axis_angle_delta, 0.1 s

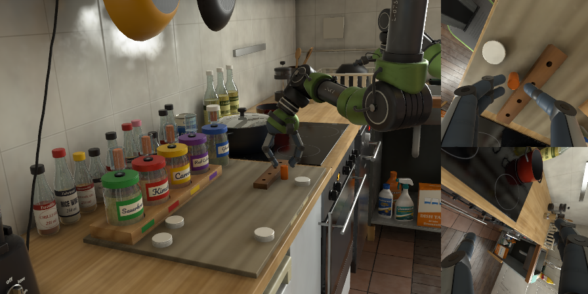R 352 -424 229, 61 -44 -65, 53 -38 76, 126, tips 0 -75 146, 12 74 147, -12 74 147. L 436 52 62, 0 0 -100, 80 61 0, 30, tips 0 24 146, 12 -23 147, -12 -23 147. Base. Camera -113 1100 460, 57 -77 -28, -81 -58 -6

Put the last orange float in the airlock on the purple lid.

right position: 0.0 0.0 0.0; rotation: -0.92 -0.39 0.02 0.1; index: 0.0 0.0 0.0; middle: 0.0 0.0 0.0
left position: 0.0 0.0 -1.1; rotation: -0.37 -0.91 0.17 0.2; gripper: 3.1; thumb: 0.0 0.0 0.0; index: 0.0 -0.1 0.0; middle: 0.0 0.0 0.0
base: 0.0 0.0 0.0
